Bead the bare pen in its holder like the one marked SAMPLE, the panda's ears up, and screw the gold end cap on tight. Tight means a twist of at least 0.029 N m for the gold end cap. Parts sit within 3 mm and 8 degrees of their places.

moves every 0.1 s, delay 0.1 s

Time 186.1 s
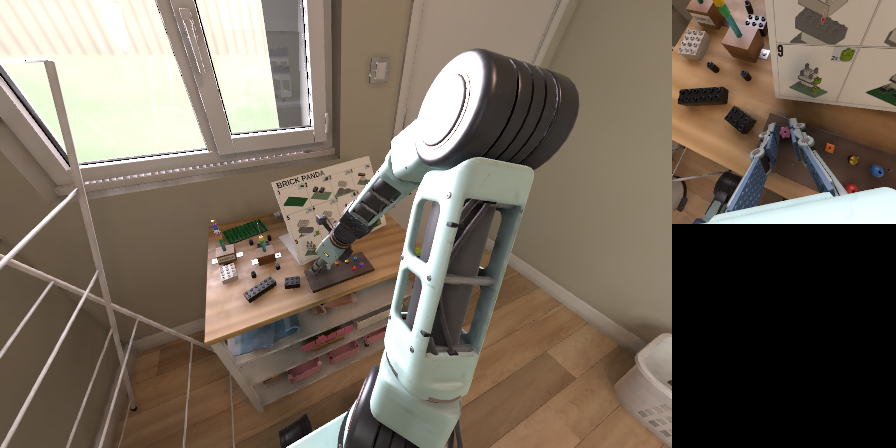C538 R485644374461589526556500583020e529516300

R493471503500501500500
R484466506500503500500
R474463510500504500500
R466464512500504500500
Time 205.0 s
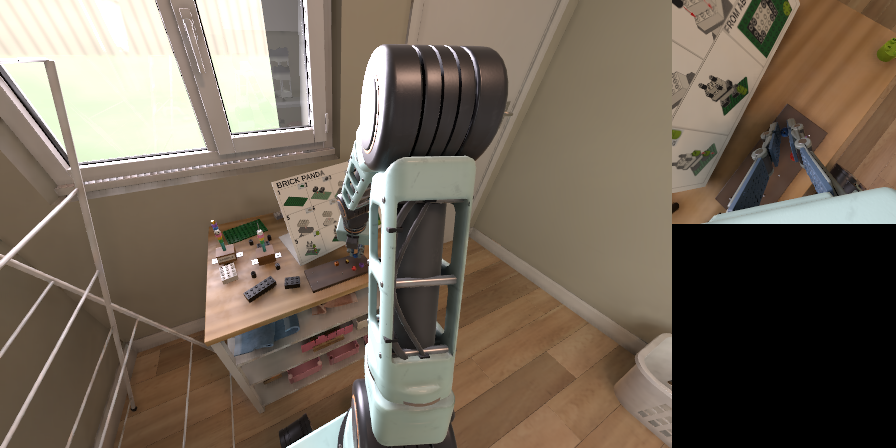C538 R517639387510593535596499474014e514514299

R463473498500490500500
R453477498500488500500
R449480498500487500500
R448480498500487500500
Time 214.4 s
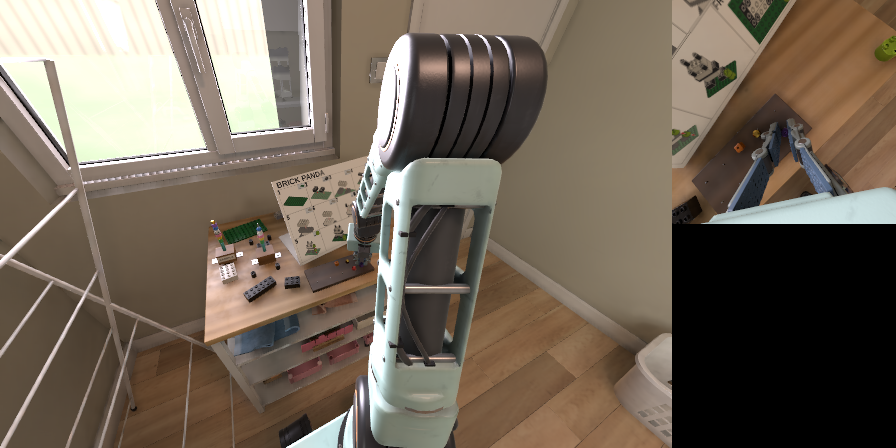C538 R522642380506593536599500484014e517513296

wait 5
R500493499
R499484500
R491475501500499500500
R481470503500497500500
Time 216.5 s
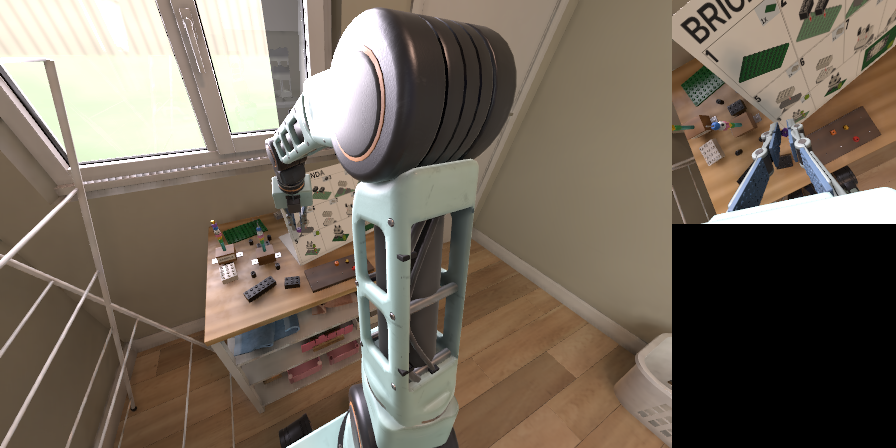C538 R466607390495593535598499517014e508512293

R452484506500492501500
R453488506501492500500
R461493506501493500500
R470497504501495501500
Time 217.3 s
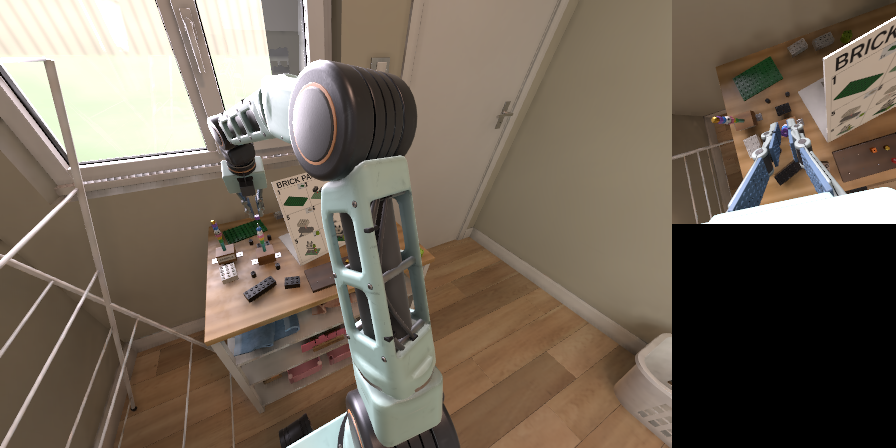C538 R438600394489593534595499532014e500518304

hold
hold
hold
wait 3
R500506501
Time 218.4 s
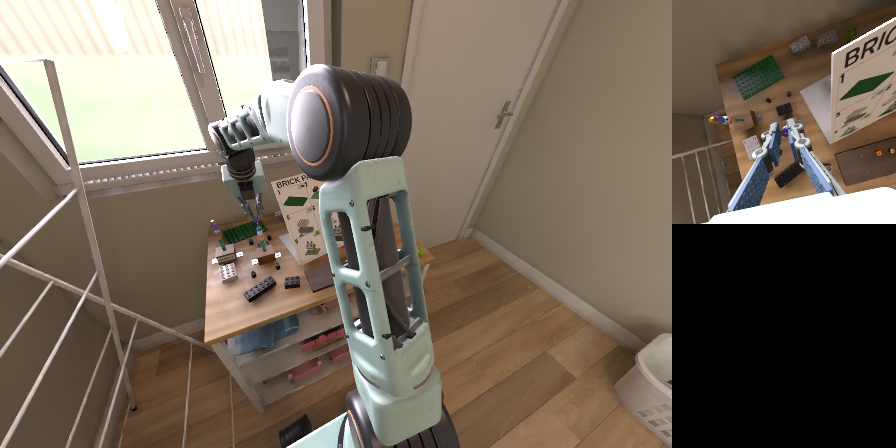C538 R437604394489593534594499533014e500518305

R500506500
hold
hold
hold
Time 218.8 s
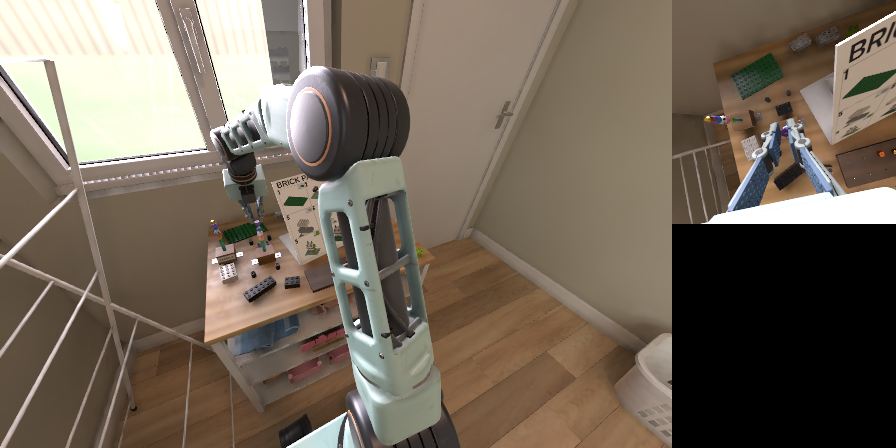C538 R437606395489593534594499533014e500519305

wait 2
R500504500
R500507500
R500508500
R500505500500500500511
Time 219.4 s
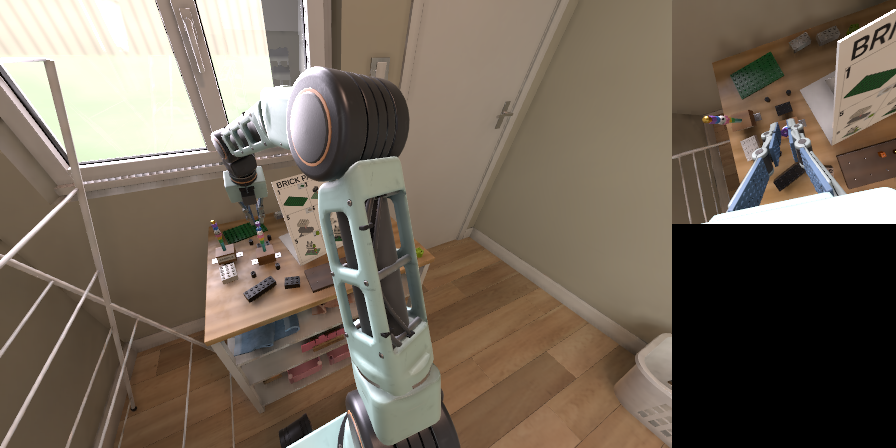C538 R437608395489593534594499533014e499519306

R500503500
hold
hold
hold
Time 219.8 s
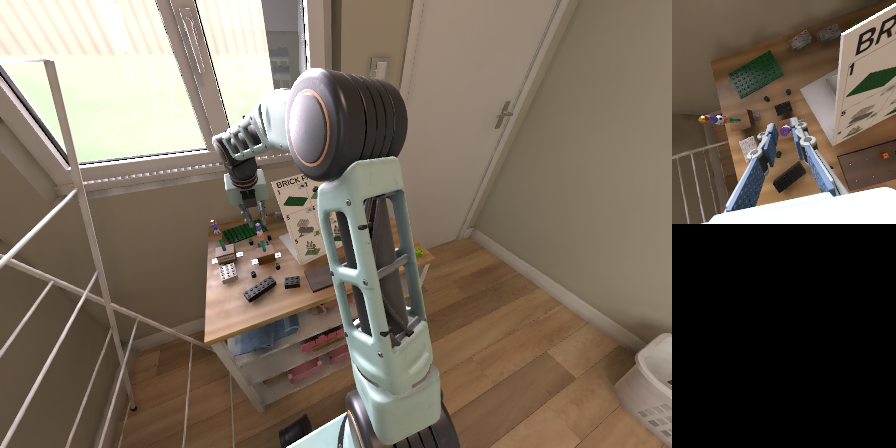C538 R437609395489593534594499533025e499519306

hold
hold
R502496493
R505491486
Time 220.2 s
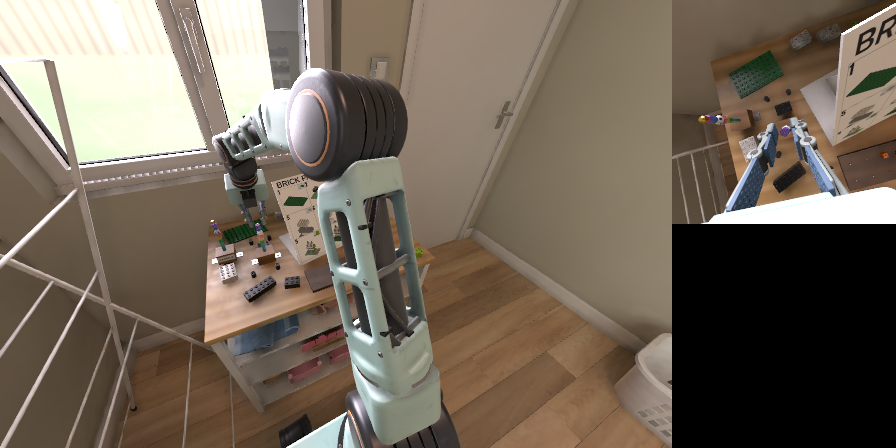C538 R437609394489593534594499533025e499519306

R509485479
R515486476500501500497
R528497483501506500500
R540511493502511500500
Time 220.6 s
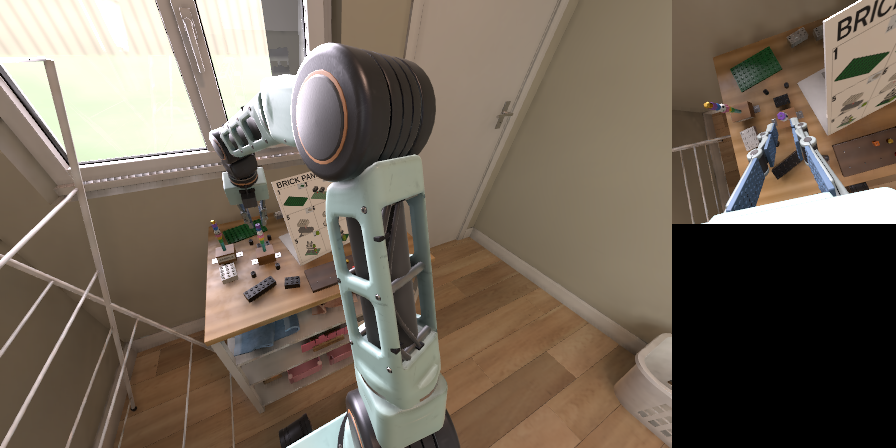C538 R441604386488593535595500533023e503514297

R546520499502513500500
R549521501502514499500
R550522502502514499500
R549522502502514500500
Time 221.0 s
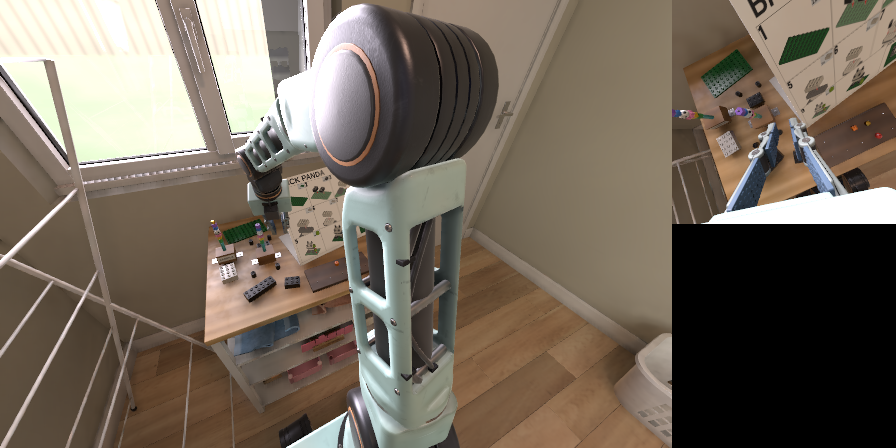C538 R463612384496592540599499512022e507511288

R548522502502513500500
R550522502503514499500
R548522502503514499500
R547523501502513500500
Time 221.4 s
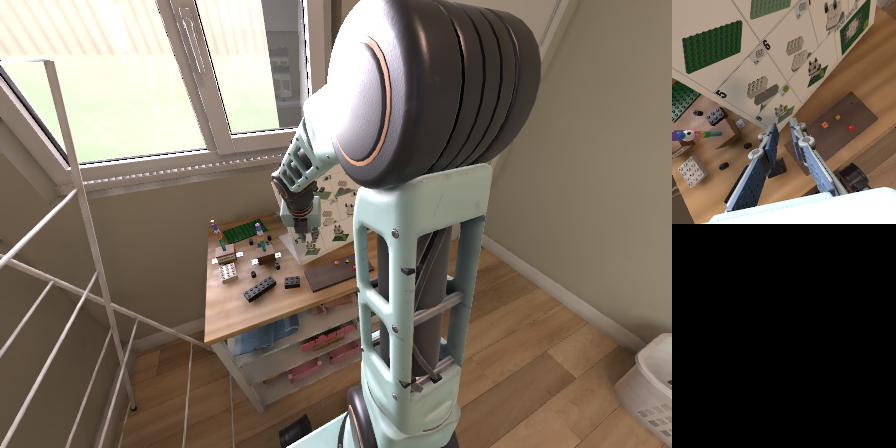C538 R484621384505590543600499492022e509510286

R546525501502513500500
R544525501502513500500
R535521501502511499500
R526516501502508499500
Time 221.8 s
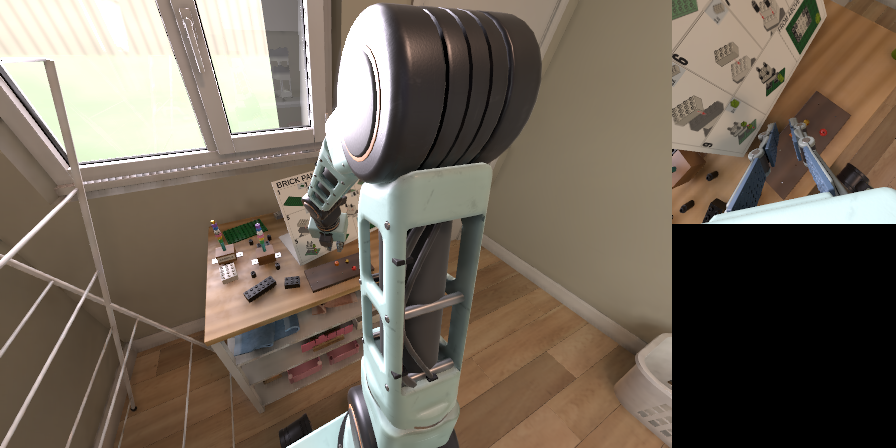C538 R501631384511589544597500475022e510511289

R515511501501506500500
R509507500
R505503500500502499500
R503501500
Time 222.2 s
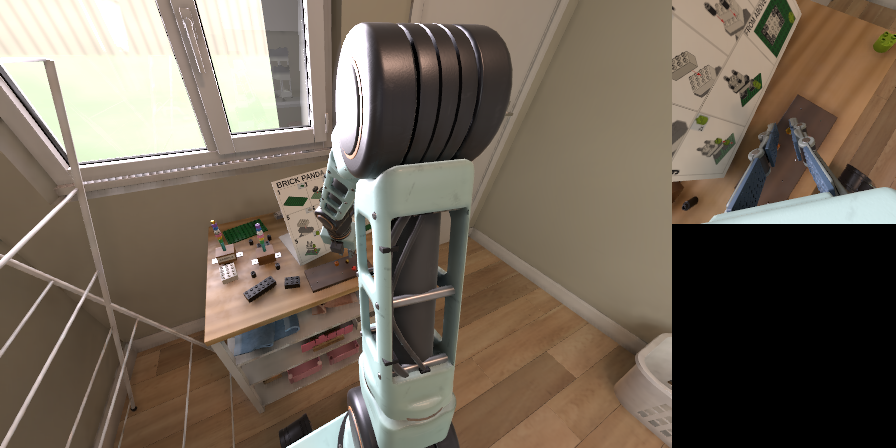C538 R509636384515588544594500467022e509512292

hold
hold
R500500500
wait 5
R500503500500504500500
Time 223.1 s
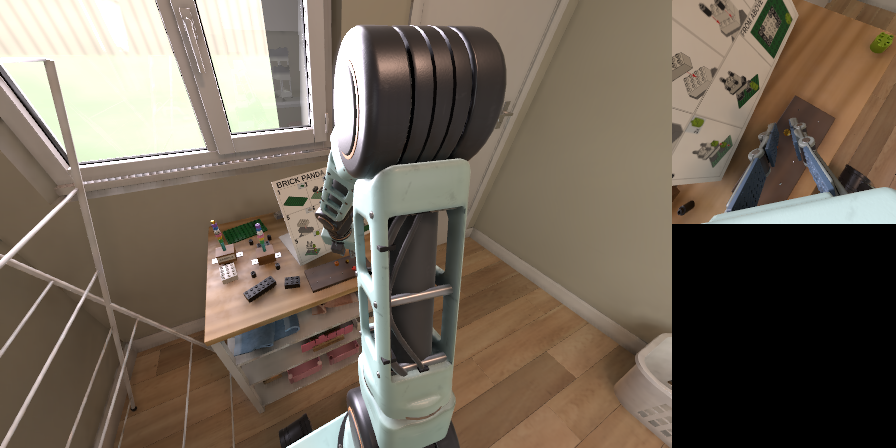C538 R510637384517588544594500466022e509512293

R500506500500508500500
R500509500500509500500e495504510
R500510500501508500500e495504511
R500511500501506500500
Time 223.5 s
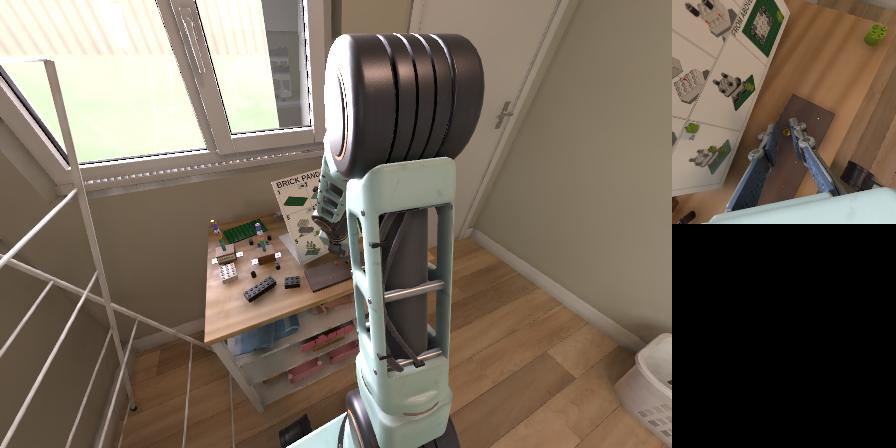C538 R510639384521588543590500456022e507514297

R499511500500502500500
R500508500
R501505500
hold
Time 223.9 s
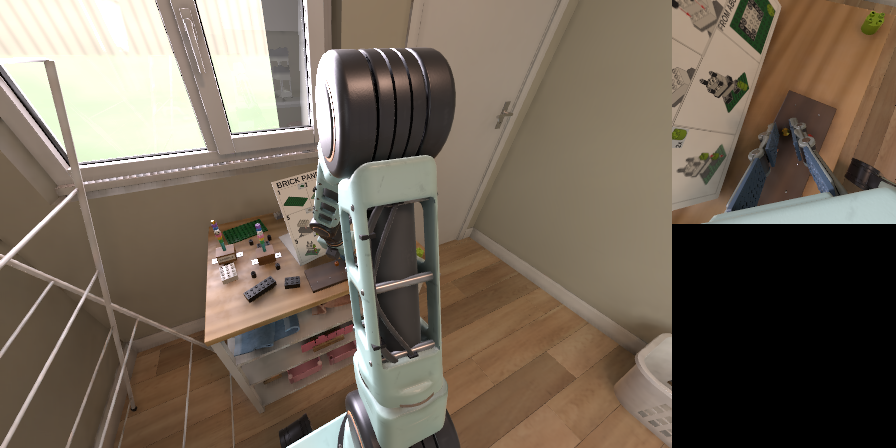C538 R510643384523588542588500453022e505515299

hold
R500500500500500500487
hold
hold
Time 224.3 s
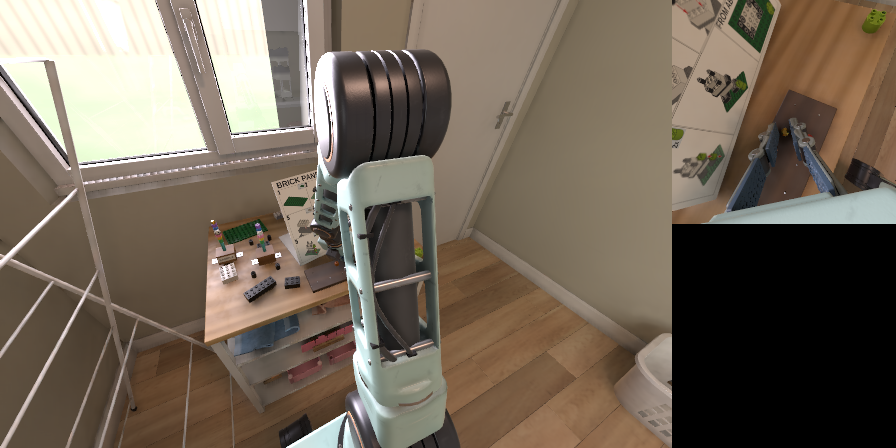C538 R510644384523588542588500453014e505515300

hold
hold
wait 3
R500492500
R498483500
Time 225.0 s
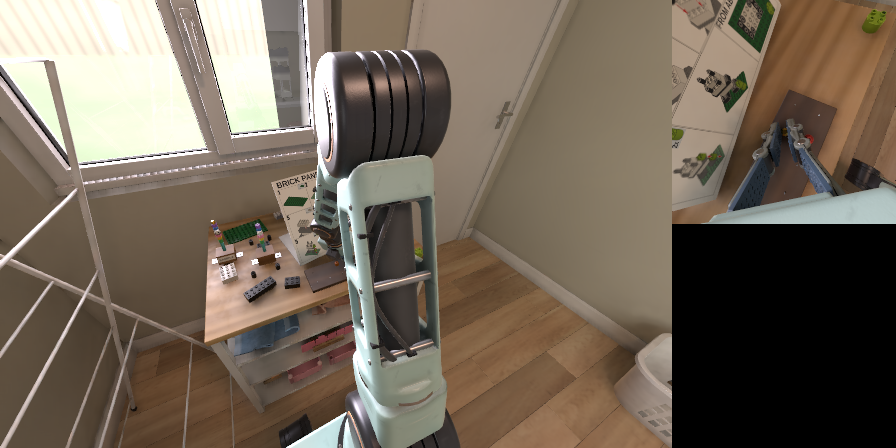C538 R510644384523588542588500453012e505515299

R492474500500497500500
R483470502500494500500
R470470504500490500500
R459473504500487500500
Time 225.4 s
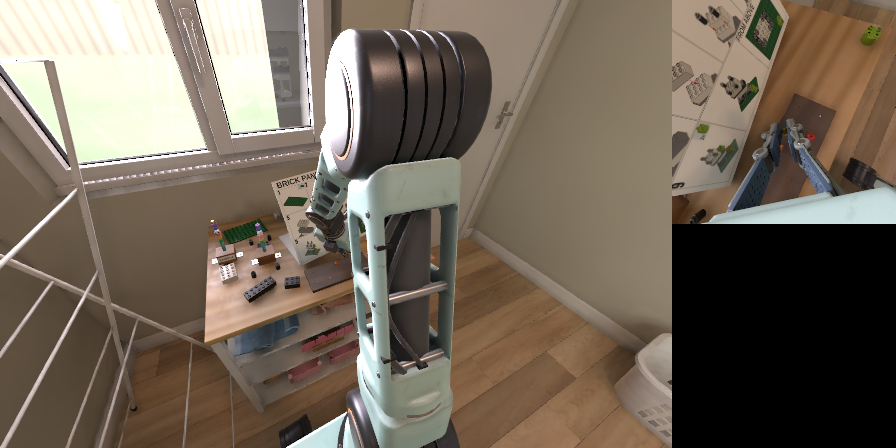C538 R505632385520588544591500458012e508512291

R454475505500485500500
R453475505500484500500
R454475505500484500500
R454475504500484500500
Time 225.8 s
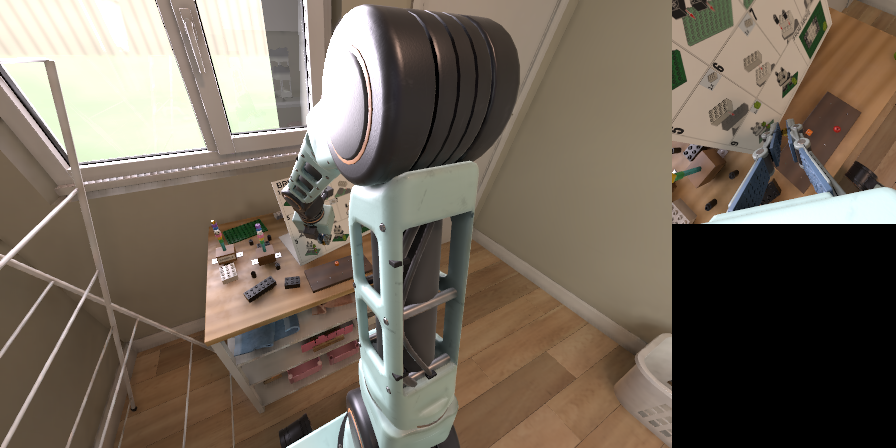C538 R488623387512588547597499477012e508511288

R455476504500485501500
R454476505500485501500
R454476505500485500500
R452478505500485500500
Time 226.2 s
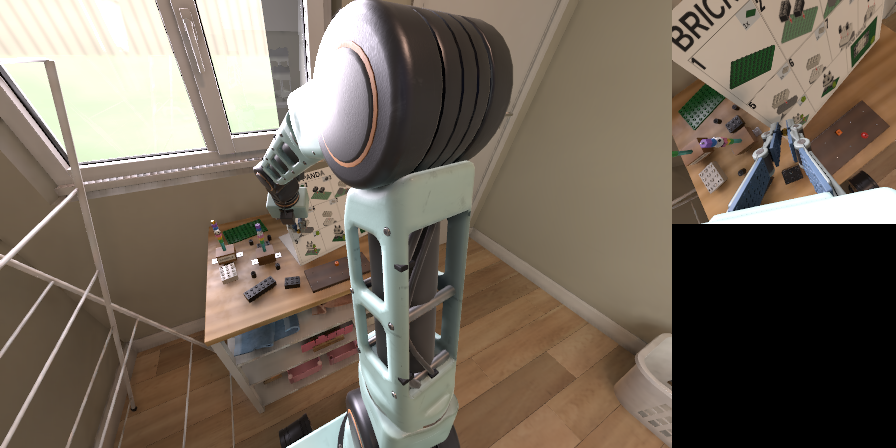C538 R468612390501588548600499499012e507511288

R452482505500485500500
R452486505500485501500
R461492504500487501500
R472497503501490501500
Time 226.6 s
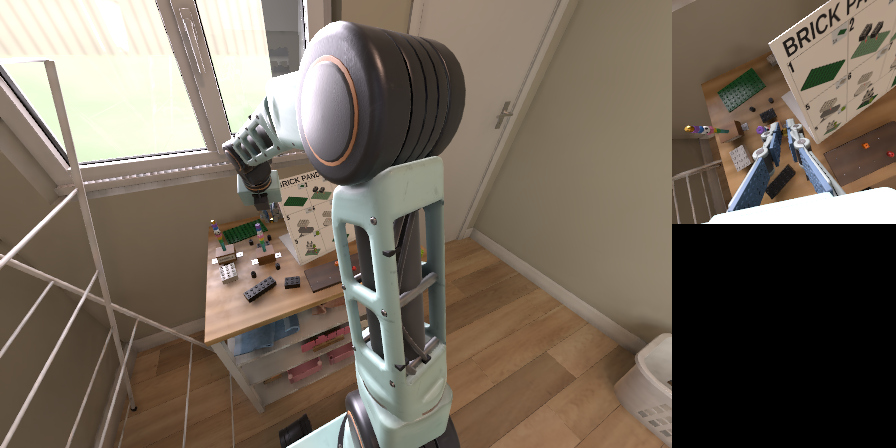C538 R445603393490588546597499524012e503514295

R482499502501493501500
R490499501500496500500
R495500500500498500500
R497501500
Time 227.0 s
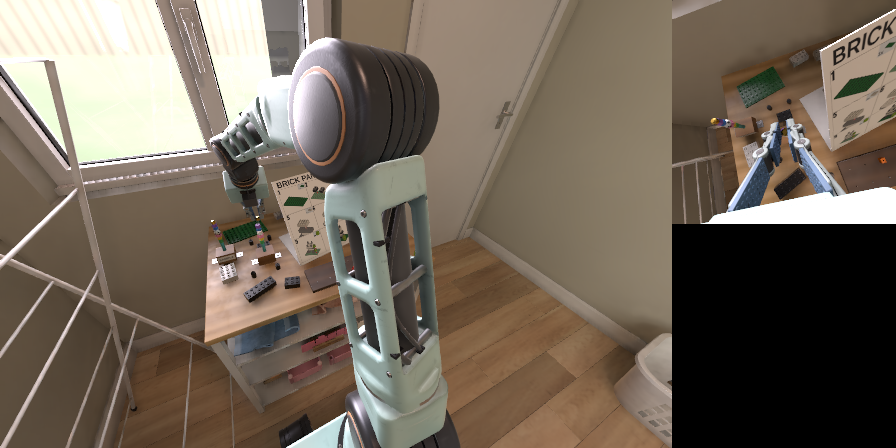C538 R438603394485588545595499532012e502515297

R498500500
hold
R500500500
hold
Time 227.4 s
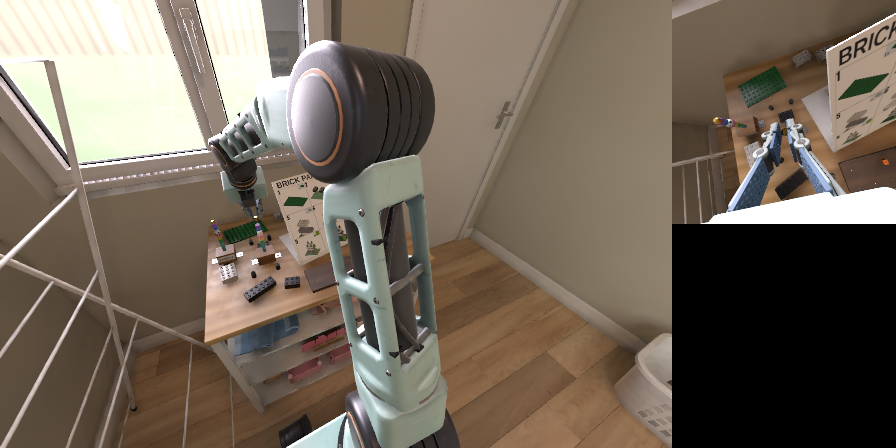C538 R437603394485588545594499533012e501515298

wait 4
R500505500
R500509500
R500509500
R500506500
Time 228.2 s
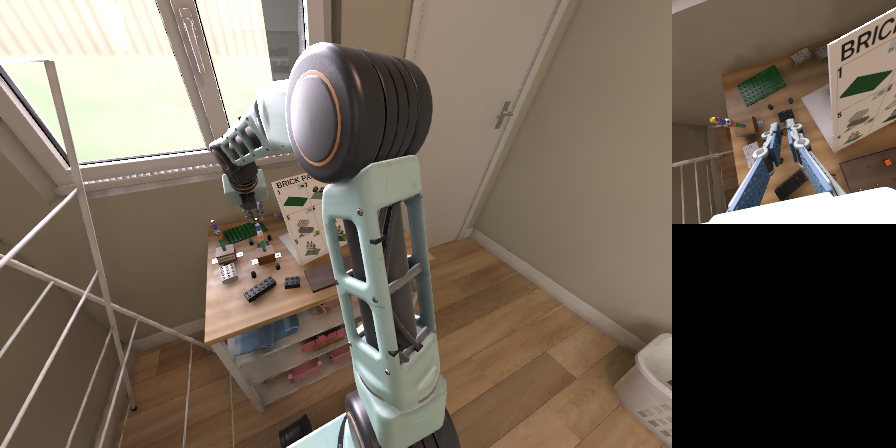C538 R437606394485588545594499533012e501515298

R500505500
R500505500
R500503500
hold
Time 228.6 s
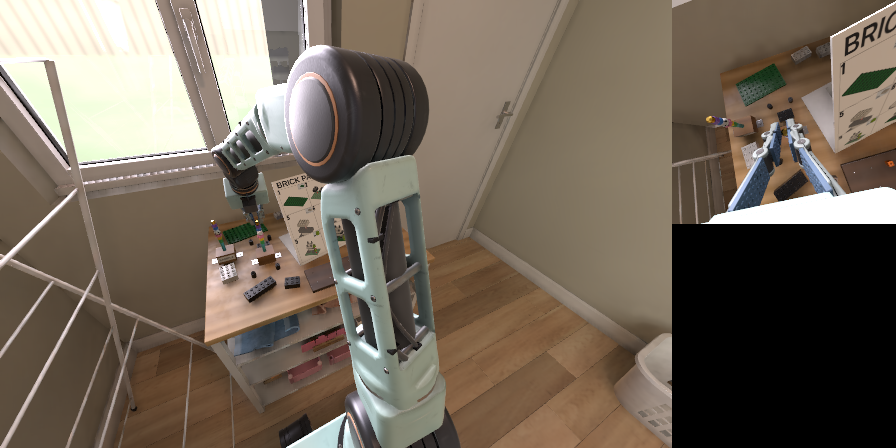C538 R437607394485588546594499533012e501515299

hold
R500502500499500500513
hold
hold
hold
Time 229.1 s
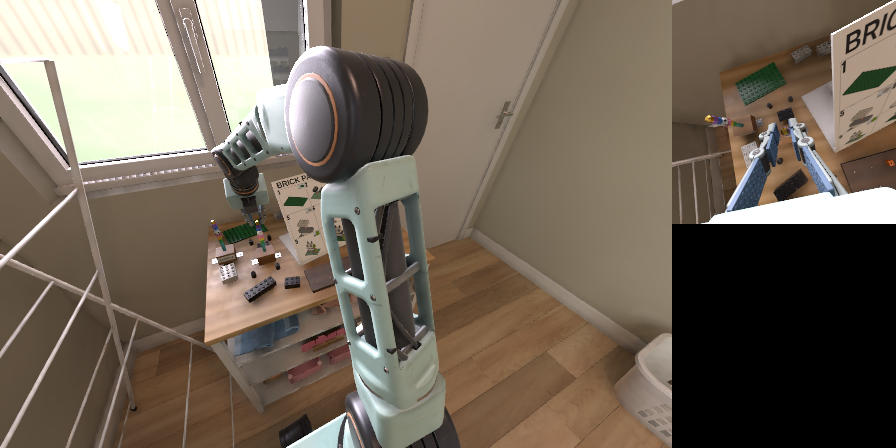C538 R437608394485588545594499533025e501515299

R500499500498498499500
R500499501494495496500
R500499501491493494500
R499499501489491493500
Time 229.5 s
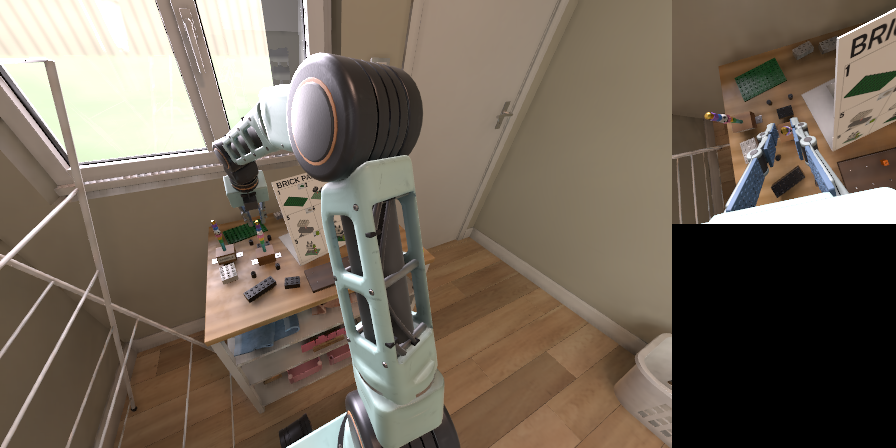C538 R437607394487592537592497539025e500517303

R499499500488490493500
R500499501487490493500
R500499501487490493500
R499499500487490493500
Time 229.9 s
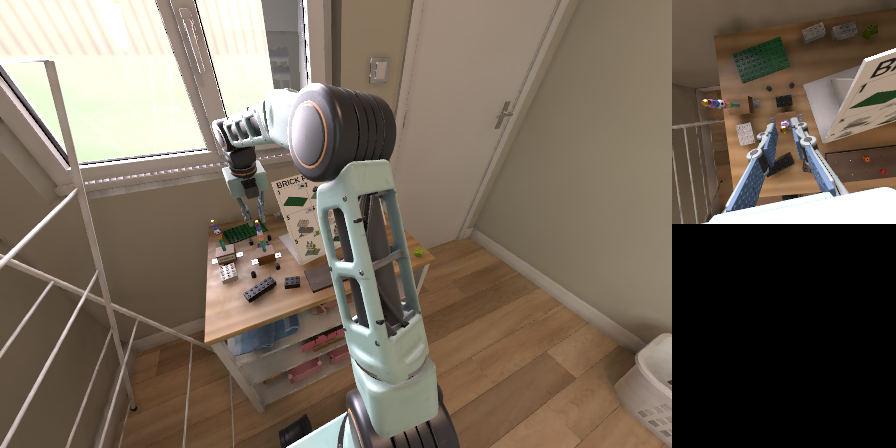C538 R437606394493598517585497553025e497525315

R500500500488491493500
R500499500490492493500
R500500501493482495500
R500500500497463497500
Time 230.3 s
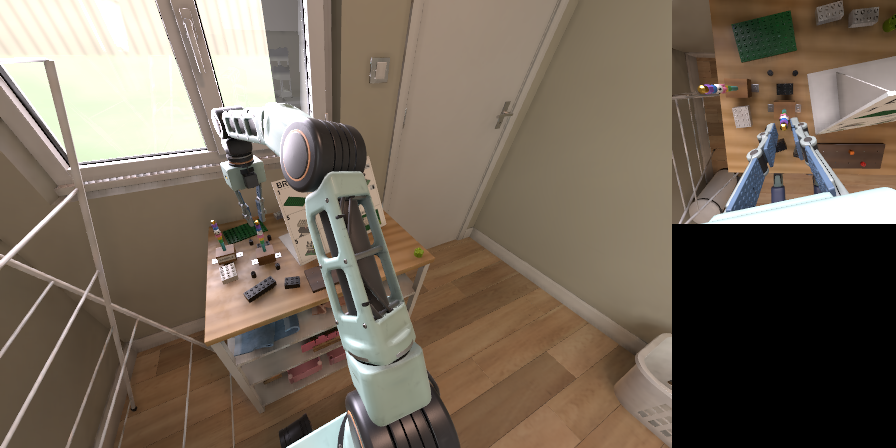C538 R437606394500600503577498564025e493532323

R501500500500450499500e507506509
R500500500500445500500
R501501501500444500500
R500501500500444500500
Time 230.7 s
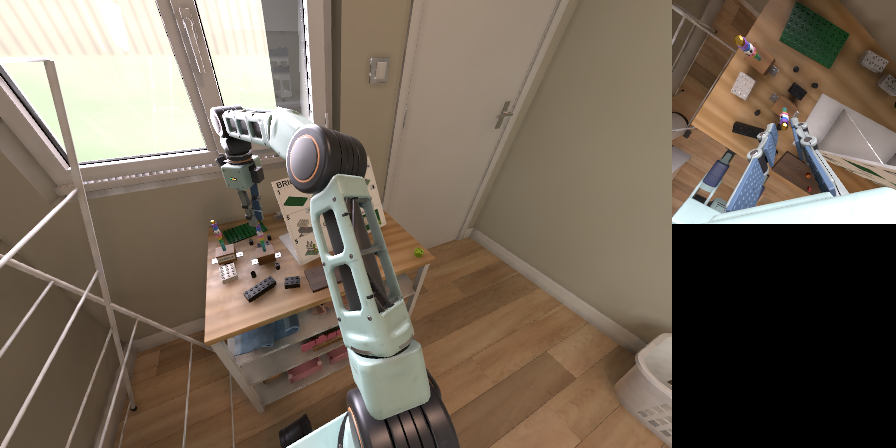C538 R437606394501600500515500599025e494536328

R500501500500444500500
R500501501501445500500
R500501500501444501500
R500501499500444500500
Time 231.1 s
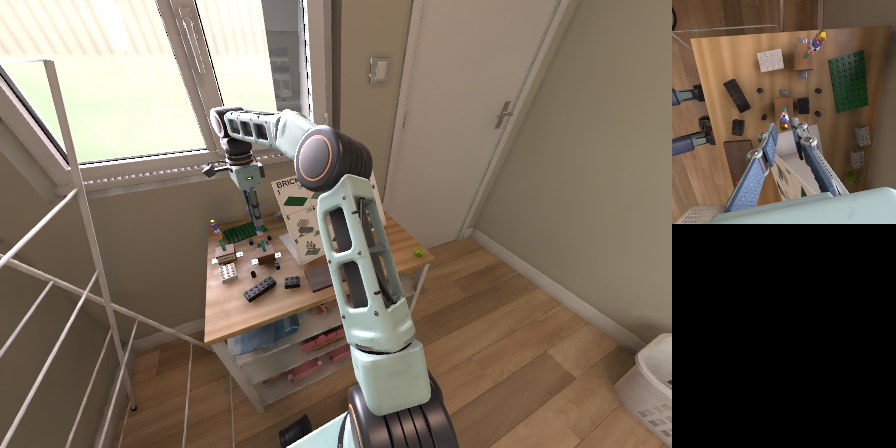C538 R437607394501600501437500578025e497538330

R500501500500444500500
R500500500500445500500e508508509
R501500500500445500500
R500501501500444500500
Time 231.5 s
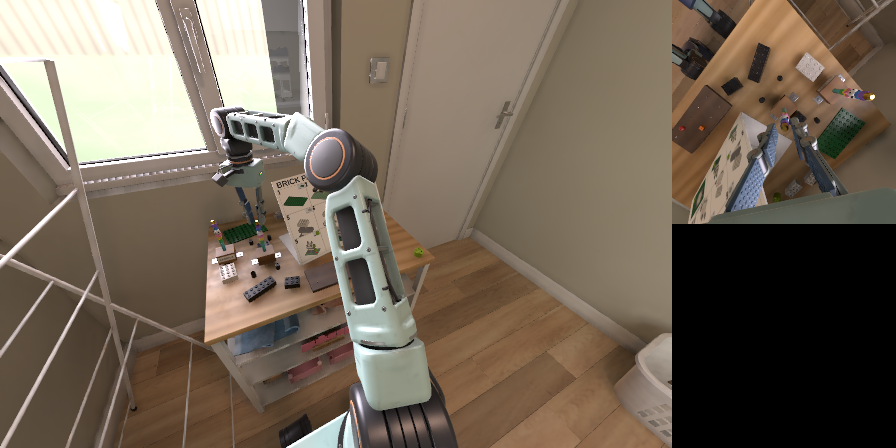C538 R437607394501600501400501505025e500540333

R500500500500457500500
R500500500500479500500
hold
hold
